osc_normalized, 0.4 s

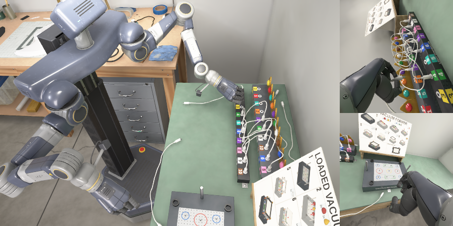R 439 -353 258, 5 25 -97, 99 -17 0, 17, tips 17 25 106, 17 69 108, 7 44 74, -10 40 66, -22 39 59. L 577 318 150, 67 49 -56, -67 73 -16, 1, tips 18 -34 106, 19 -56 108, 6 -45 63, -10 -43 56, -22 -42 51. Base. Camera 792 -530 1032, -41 53 -74, 85 51 -11

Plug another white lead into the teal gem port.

[0.000, 0.003, 0.001, 0.000, 0.000, 0.000, 0.64, 0.000, 0.000, 0.000, 0.000, 0.000, 0.000, 0.000, 0.000, 0.000, 0.000, 0.000, 0.000, 0.000, 0.000, 0.000, 0.317, 0.466, -0.141, 0.278, -0.085, -0.172, 1.00, 0.007, -0.032, -0.019, 0.005, 0.026, -0.018, 0.000, 0.000, 0.000, 0.000, 0.000, 0.000, 0.000, 0.000, 0.000, 0.000, 0.000, 0.000]
